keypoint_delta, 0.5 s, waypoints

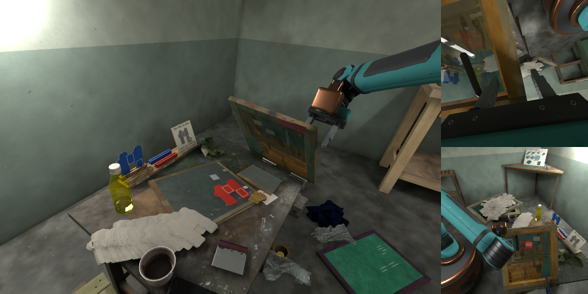R 305 302 578, -53 68 -52, 70 0 -71, 62. Camera 569, 3 52 86, 100 -6 0

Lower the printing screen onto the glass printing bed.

R499500499529501471472501528
